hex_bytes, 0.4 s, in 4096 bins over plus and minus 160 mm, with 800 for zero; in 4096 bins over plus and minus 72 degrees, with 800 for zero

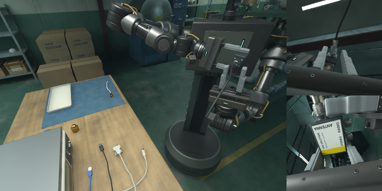R 321 172 437, 76 7 -64, -12 99 -3, 55. L 270 178 373, -11 -99 5, 76 -11 -64, 34. Camera 513, -2 57 82, 100 3 0

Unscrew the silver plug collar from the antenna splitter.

80080080080080080097E8087F78C28007FF7F1FFF
